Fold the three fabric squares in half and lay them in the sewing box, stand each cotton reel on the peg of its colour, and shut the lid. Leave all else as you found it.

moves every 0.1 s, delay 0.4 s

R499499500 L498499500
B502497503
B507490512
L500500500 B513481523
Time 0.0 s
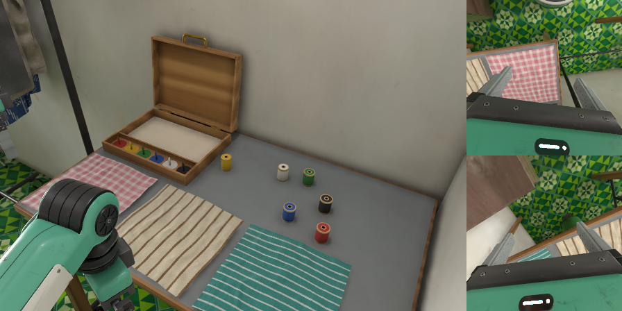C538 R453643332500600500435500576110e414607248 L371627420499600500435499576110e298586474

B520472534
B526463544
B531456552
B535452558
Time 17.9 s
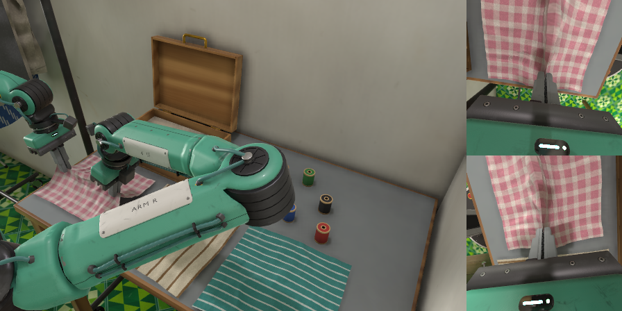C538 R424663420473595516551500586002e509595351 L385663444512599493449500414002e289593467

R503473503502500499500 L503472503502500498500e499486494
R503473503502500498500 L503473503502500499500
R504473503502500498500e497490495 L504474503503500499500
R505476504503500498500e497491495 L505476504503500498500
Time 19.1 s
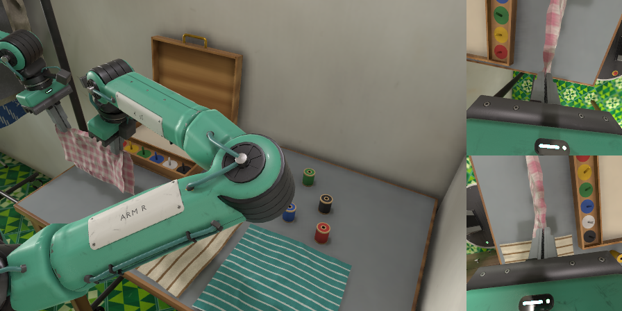C538 R432634426480594526550487586002e507587344 L393634450519598505450514415002e291579461

R513492509504500498500 L513493510504500498500
R512494508503500498500 L512494508503500498500
R510495507502500498500 L510495506502500498500
R505497504 L505497504502500499500
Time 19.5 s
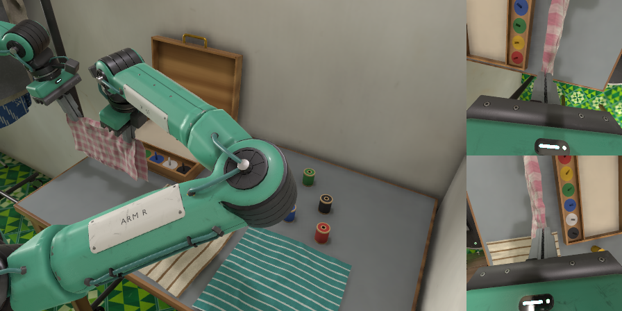C538 R439629431483593532549480584002e508588343 L400630456522597510450520416002e296578461

L500499501
hold
hold
hold
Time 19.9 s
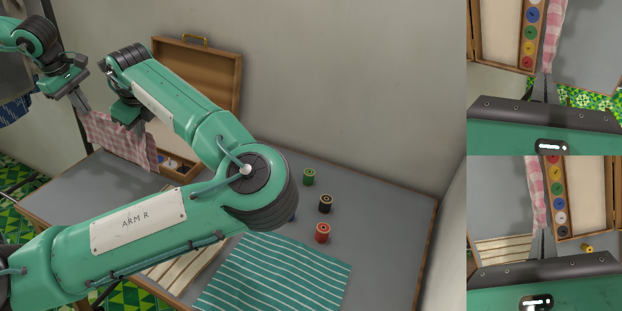C538 R444628435485592535549476584002e508588342 L405628459524596514451524416002e299577460

hold
hold
hold
hold
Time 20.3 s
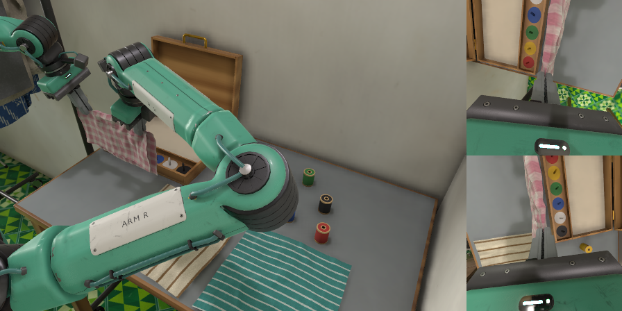C538 R444628435485592535549476584002e508588342 L405628459524596514451525416002e299577460

hold
hold
hold
hold
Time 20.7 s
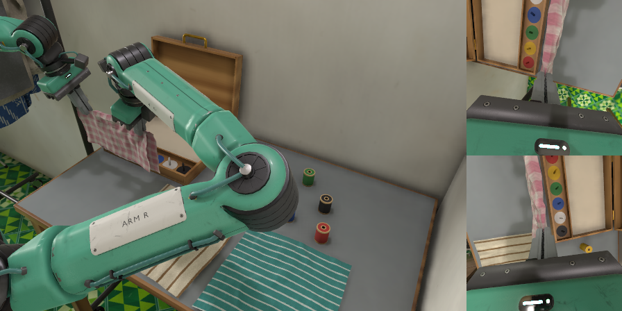C538 R444628434485592535549476584002e508588342 L405628459524596514451525416002e299577460

hold
hold
hold
hold
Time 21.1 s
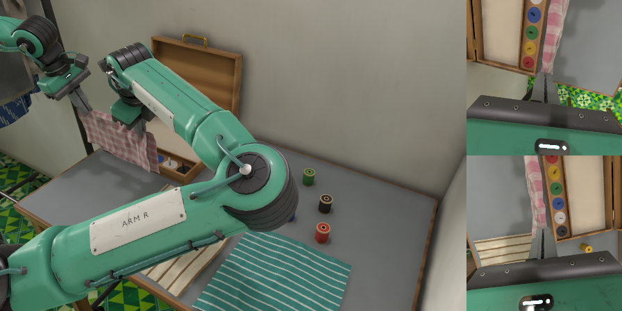C538 R444628434485592535549476584002e508588342 L405628459524596514451525416002e299577460

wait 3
R501499502501500500500 L501499502501500500500
R504499505502500499500 L504499505502500500500
R507499509504500499500e500500500 L506499509503499500500
R508498511504500499500 L508499511504499499500
R510498513505500498500 L510498513506499499500
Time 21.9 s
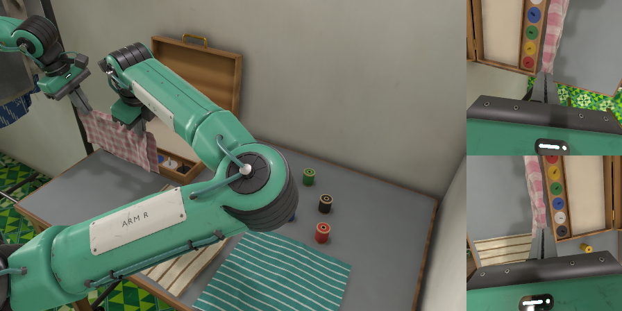C538 R444628435485592535549476584002e508589342 L405628459524596514451525416002e299577460

R511499516506500498500 L511499516507499499500e512496497
R513499517506499498500 L513498518507499499500
R515498519506499497500 L515498519507499499500
R515498521507499497500 L515499521508499499500
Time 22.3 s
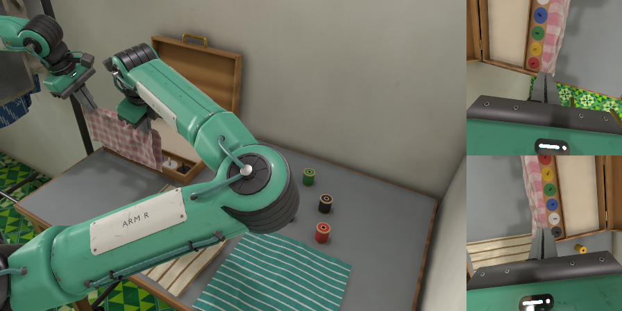C538 R447627439486591540549471583002e509589342 L408628463524595519452529417002e303577460

R515498522508499498500e501504503 L515499523509498499500
R516498524509500498500e501503502 L516498524510498498500
R517498525509500497500 L517497525510499498500
R517498526509499496500 L516498526510498499500
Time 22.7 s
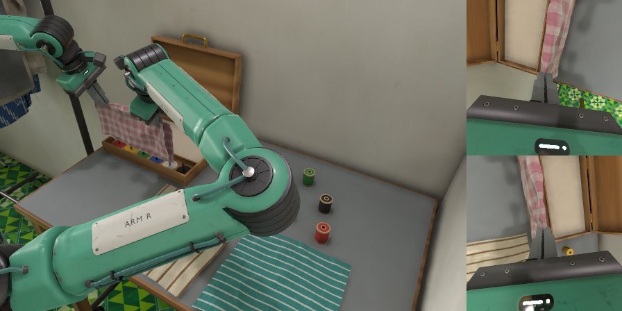C538 R454627447489587548546462580002e509591343 L415628471525592529453538420002e309576459

R516499526509499497500 L516500526510498498500
R516500526509499497500 L516501526510498498500
R516501527509498497500 L516502526510498498500
R516503526509498497500e500504508 L516503526509497497500
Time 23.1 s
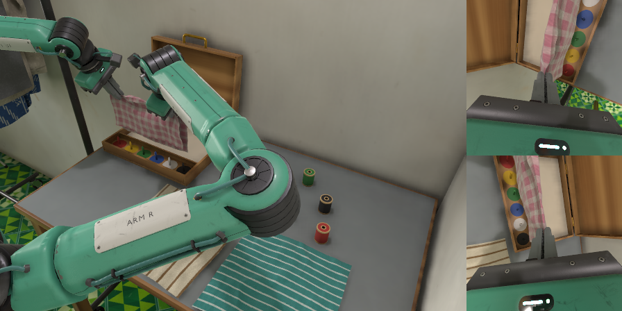C538 R461627458491581558544451575002e510593344 L422627482525587542456549425002e316576458

R515504525509499497500 L515504526509497497500
R514504524509499497500 L514504524509498498500
R513505523508499497500 L512504523509498498500
R512505521507499497500 L511506521507499498500
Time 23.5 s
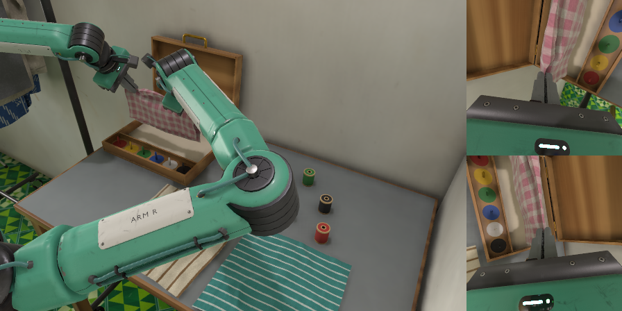C538 R469628470492573568540440569002e510595347 L430628494526580555459560431002e324578457

R510506519505499498500 L510507520505499498500e514510499
R509507516504500498500 L509508517504500498500
R509508515504500498500 L508507515504500498500
R507508513504500498500 L506508512504499498500
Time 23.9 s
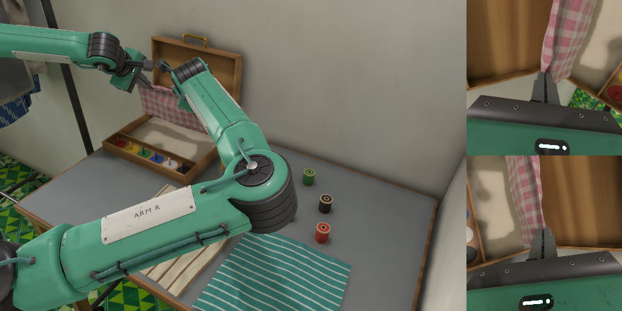C538 R475631481494565576536430562002e510598351 L436631505526571565464570438002e331581456

R505507510503500498500 L505507511504499498500
R504505508502500499500 L504505508
R503503506502500499500 L502503506502500499500
Re499499503
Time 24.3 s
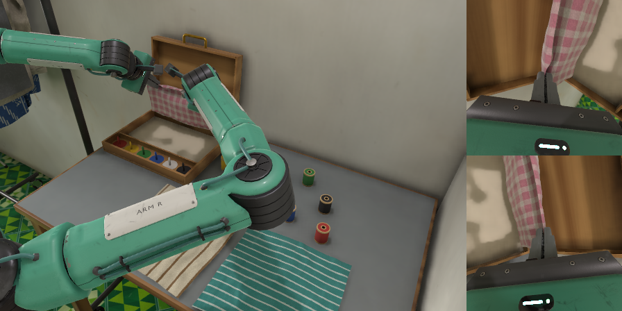C538 R480634488495560580534426558002e510601355 L441635512528567569466574442002e335585456

L499500500
hold
R499499499500500500500
hold
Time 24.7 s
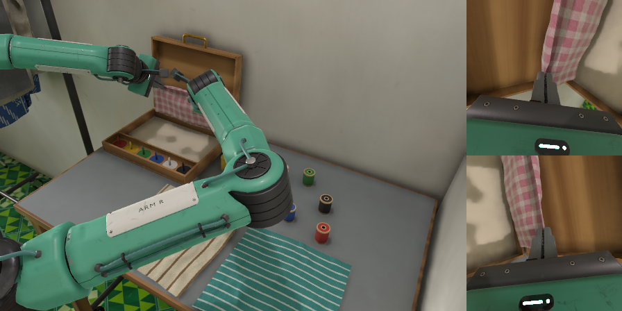C538 R482637492496557582533423555002e510602357 L443637516528564572467577445002e337587457

hold
hold
hold
hold
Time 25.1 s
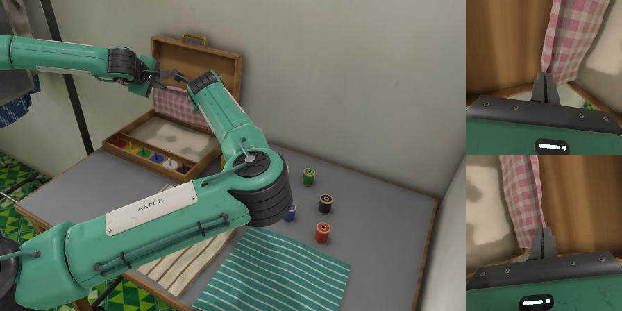C538 R482637492496557582533423555002e510601357 L443637516528563572467577445002e337587457

hold
hold
hold
R499503499 L498503499499500500500
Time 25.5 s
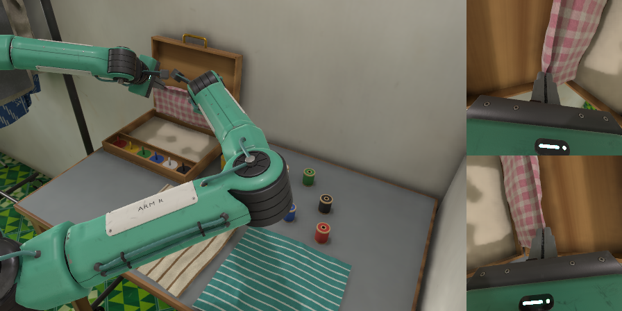C538 R482637492496557582533423555002e510601357 L443637516528564572467577445002e337587457

R498507499499500500500 L498507499
R498509499498500501500 L498509499499500501500
R498509498498500501500 L498509498498500502500
R496509494497500502500 L496509494497500502500
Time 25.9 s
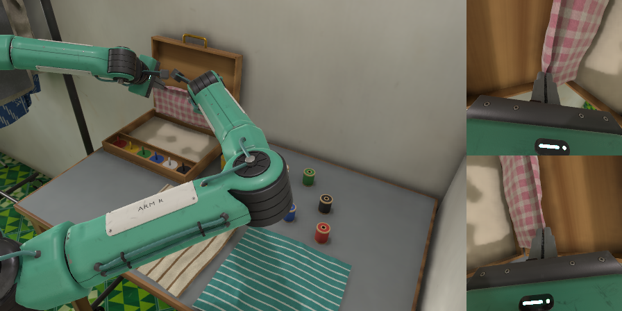C538 R482637492496557582533423555002e510602357 L443638516528564572467577445002e337587457

R494509490496500502500 L494509491496500502500
R493509488495500502500 L492510489495500502500
R492510488494501503500 L492510489494500502500
R492511488494501503500 L492511488494500503500
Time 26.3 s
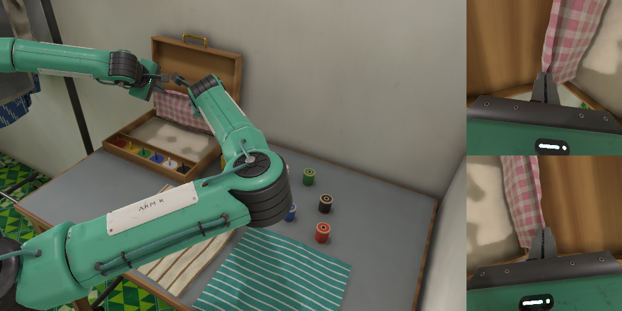C538 R481642491495559580534425557002e510603357 L443642515527566570466574443002e338589457

R491511488494501503500 L491511488494501503500
R491511487494500503500 L491511487494501503500
R491511488494500503500e499498501 L491511488494500503500
R492511488493500503500 L492511488493500503500
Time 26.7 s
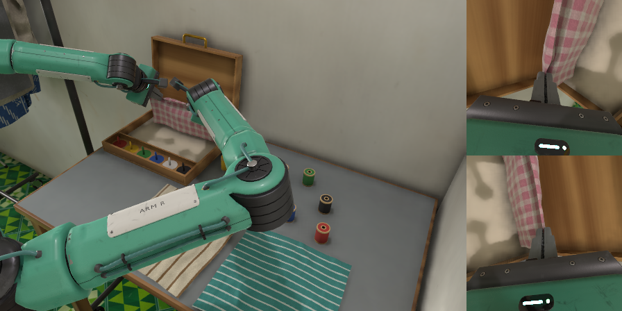C538 R479646487493565575537432563002e510603356 L440647511525572564463569437002e336590458

R492511488493500503500 L492511488493501503500
R492511488493500503500 L492511488493501504500
R493511488493501503500 L492511488493500504500
R493511488493501503500 L492511488494500503500
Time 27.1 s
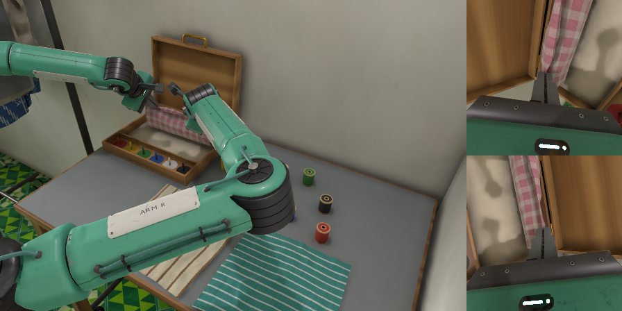C538 R476652482490572569541440568002e510603355 L437652506522579557460561432002e334592460

R493511489494500503500 L492511489494500503500
R492510489494500503500 L493510490494500503500
R493509489494500503500 L493509490494500504500
R493509490494500503500 L493509490494500504500
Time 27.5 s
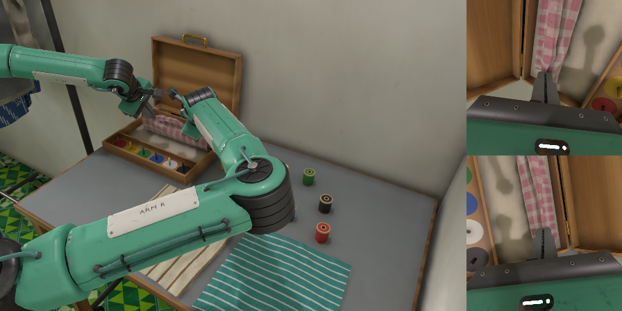C538 R473657477487578561544449574002e511604355 L434657501518586548456551426002e333594461

R494509490494500503500 L494509490494500503500
R494508491495500503500 L494509491495500503500
R494507492495500503500 L494508492495500503500
R495507492495500503500 L494507492495500503500
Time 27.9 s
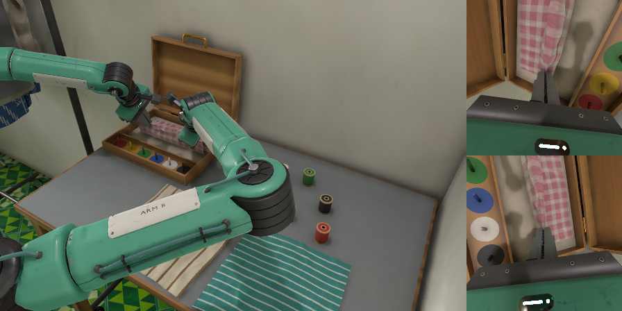C538 R470662472483582554546458578002e511605355 L431662496513590540454542422002e333596462

R495506493496500503500 L495506493496500502500
R496505494497500502500 L495505494496500502500
R496504494497500501500 L496504495497500502500
L497502496
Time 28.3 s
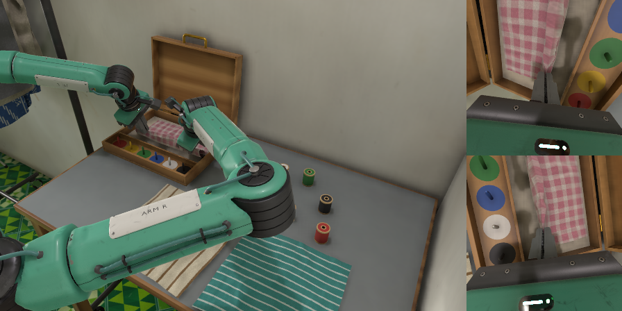C538 R468666469479586547548467581002e511606355 L429666493509594533452533419002e333598462

R498500498499500500500
hold
hold
R499496499499500501500 L498497499499500500500
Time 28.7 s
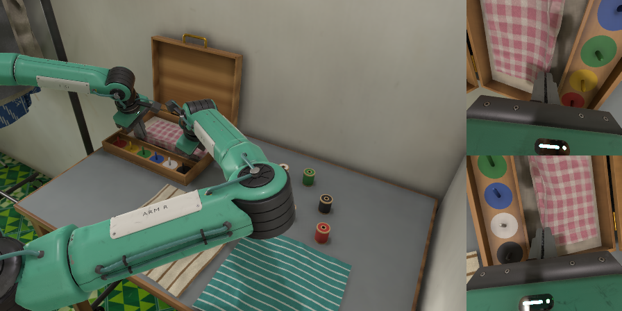C538 R467668466477587543549472583002e511607355 L428669490507596528451528417002e333600463

R498494498 L498495498498500501500
R497493497498500501500 L497493497498500501500
R497493495498500501500 L496493495498500501500
R496493494498500501500 L495493494498500502500e502496498
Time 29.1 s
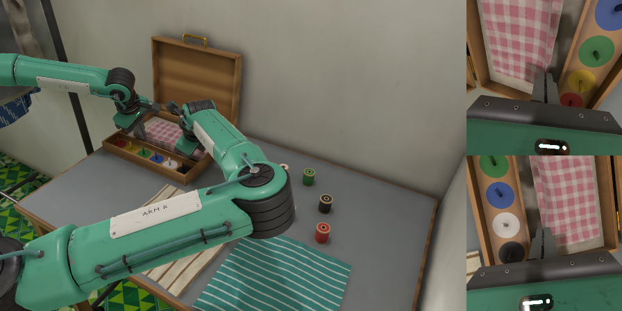C538 R466668466476587542549473583002e511607355 L428669490506596528451527417002e333599463

R495494494498500501500 L496495494498500502500e503496498
R496495494498500501500 L496496494498500501500
R496497495498500501500 L496497495498500501500
R497498497
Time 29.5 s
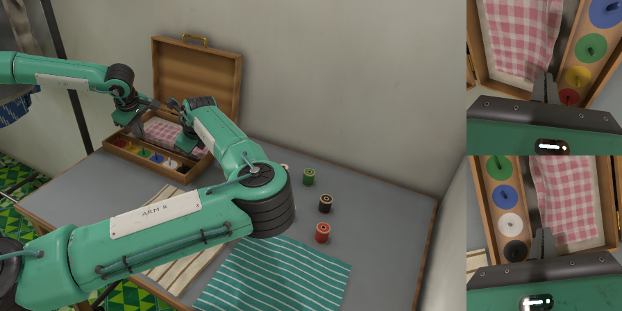C538 R465666464474588540549476584002e511606355 L426666488504597524451523416002e333598462

hold
hold
R499493499 L499493499
R499487499 L499487500
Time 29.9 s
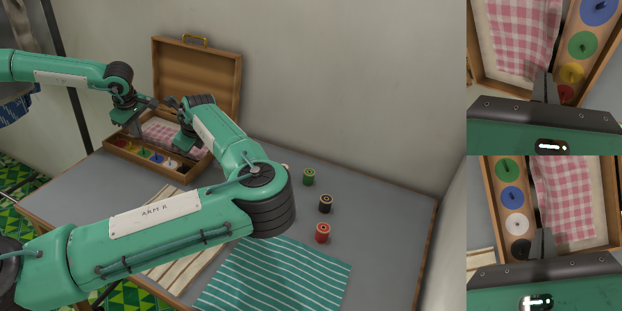C538 R464665463473589538550479584002e511605354 L426665487503597522450521416002e333597462

R499481500 L499481500
R500478501e497491502 L499478500
R500474501e497489501 L499475501
R499473500e497491502 L499473501
R499472500e497491503 L499472500
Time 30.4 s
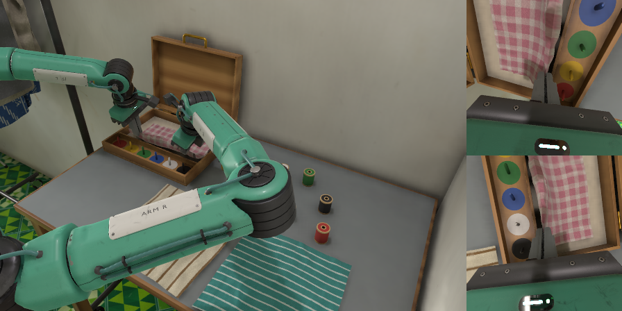C538 R464661463473589538550479584002e511604354 L426662487503597522450521416002e333595462

R499473500 L499473500
R499474500 L499474500
R499477500 L498477499
R499479500 L498481500
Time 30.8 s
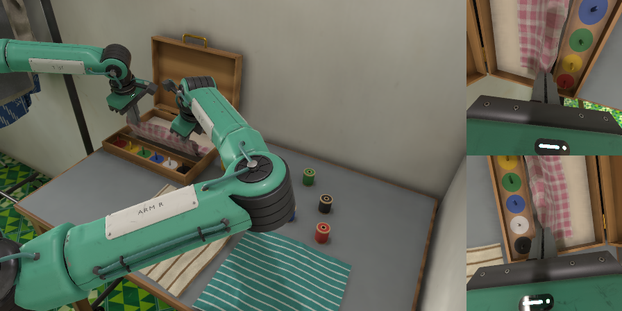C538 R465651463473589538550479584002e510600354 L426651487503597522450521416002e333590460

R499484499 L499485500
R499491499 L499491499
hold
hold
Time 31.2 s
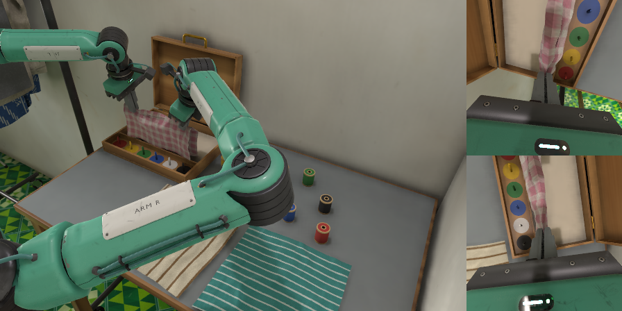C538 R465640463473589538550479584002e509597354 L426641487503597522450521416002e333586458

hold
hold
hold
L498499500
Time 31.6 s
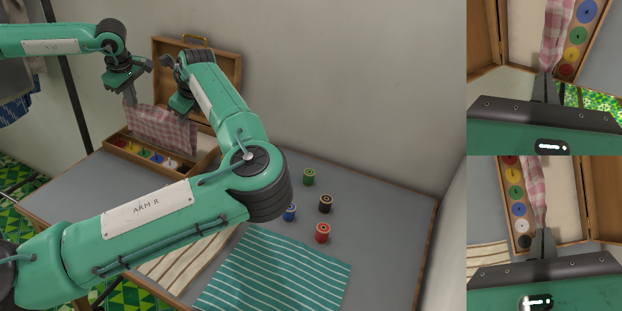C538 R465637463473589538550479584002e509596354 L426638487503597522450521416002e333585458

hold
hold
L498499499
hold
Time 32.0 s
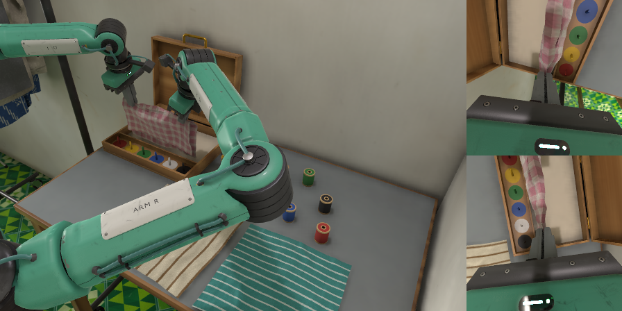C538 R465637463473589538550479584002e509596354 L426638487503597522450521416002e333586458

hold
hold
hold
hold
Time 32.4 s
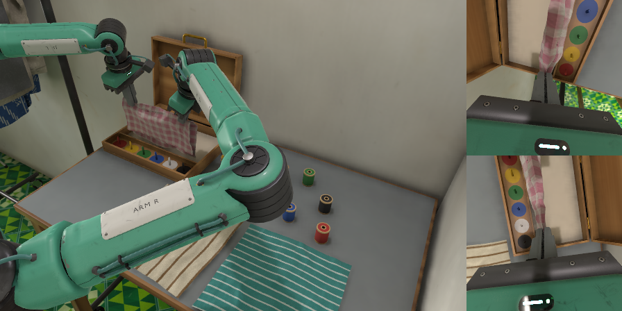C538 R465637463473589538550479584002e509596354 L426638487503597522450521416002e333585458

hold
R499499499 L499500500
R499502500 L499503500
R500506501 L499506501
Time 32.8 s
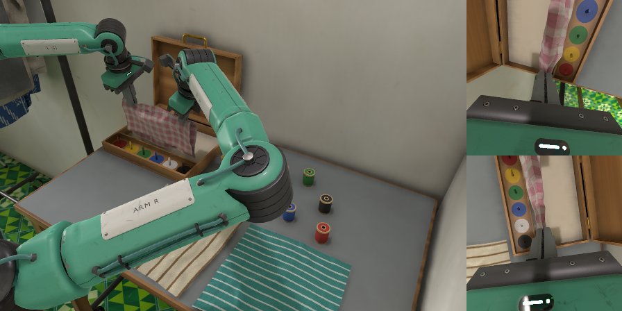C538 R465637463473589538550479584002e509596354 L426638487503597522450521416002e333585458

R501508502 L500508502
R501508503 L501508503
R502509505501500499500 L502508505501500499500
R504509507 L503508507502500499500
R505508508502500499500 L504509509502500499500
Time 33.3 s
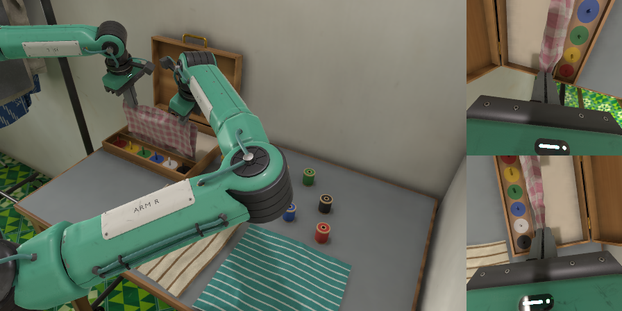C538 R465640464473589538550479584002e509597354 L426641488503597522450521416002e333587458

R505508509503500500500 L504510509503500500500
R505509509503500500500e499503506 L505510509504499500500
R505509509503500500500 L505509510504499500500
R505509510504499500500 L505509511503500500500
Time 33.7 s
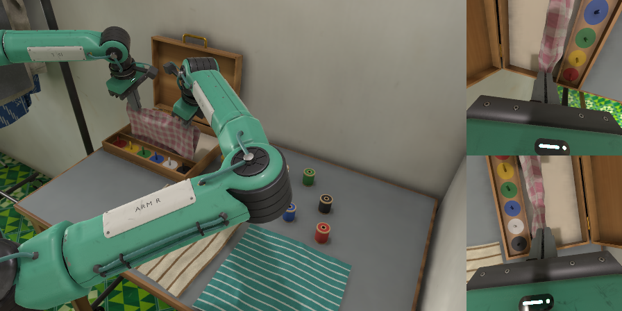C538 R467644467474588539549477584002e509599356 L428645491504597524450523416002e335589459

R505511510504499500500 L505510510503500500500
R506511510504499499500 L505511510504499500500
R506510510504500499500 L505511511505499500500
R505510511504500499500 L505511510505499499500
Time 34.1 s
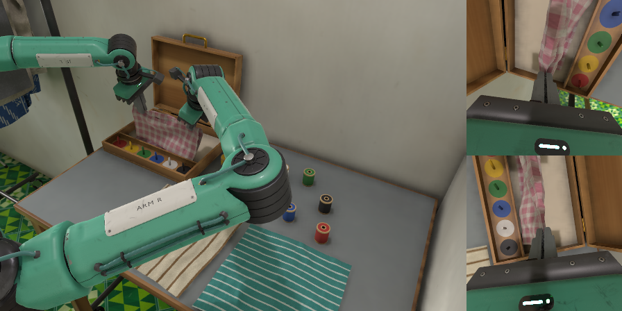C538 R470649472473586543549473583002e509601357 L431649496504596529451527417002e338592458

R505510511504499499500 L505511510505499499500
R505511510504499499500 L504511511504500499500
R506510509504500500500 L505511510504500500500
R506510509504500500500 L505510510504499500500
